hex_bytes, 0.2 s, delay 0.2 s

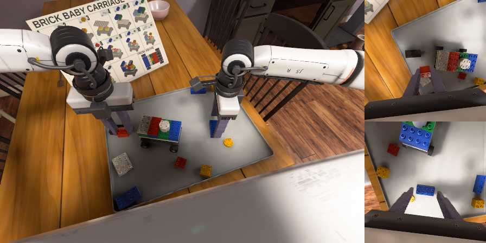R 116 480 304, 0 100 0, 1 0 100, 76. L -177 427 249, 0 100 0, 100 -1 9, 30. Base. Head -14 57. Camera 1290, 0 84 55, 100 0 0

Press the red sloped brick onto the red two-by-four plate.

80080080080080080067F80887D7CE80280763EFFB800800800800800
